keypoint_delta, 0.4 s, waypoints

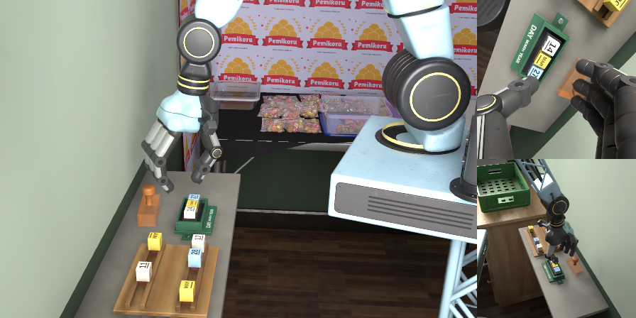R -108 496 1117, -15 99 1, -89 -13 -44, 48, tips 0 -37 176, 30 35 178, 0 35 179, -30 35 178. Camera 599, 1 38 92, 100 -2 0

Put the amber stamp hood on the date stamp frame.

R468501514461497521525499458t500500500i500500500r500500500
